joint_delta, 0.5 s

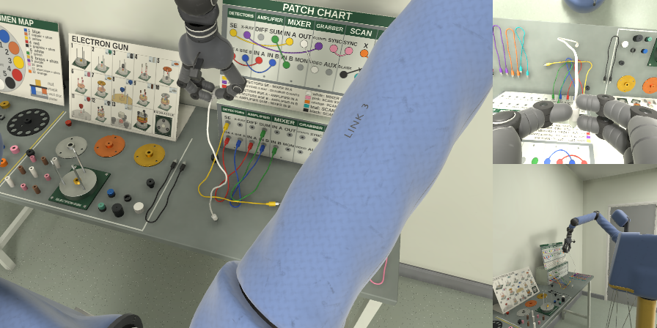R joints 135 23 -114 115 -68 24 89, 684 -34 1266, 17 0 -98, -1 100 0, 4, tips 0 -15 159, 15 10 160, -15 14 161. Torso joints 752. Base. Camera 24 -310 1843, 63 19 -75, 29 -96 0

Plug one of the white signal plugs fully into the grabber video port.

R421539454488519408437496t500506497i500497498m500495498 B500500500
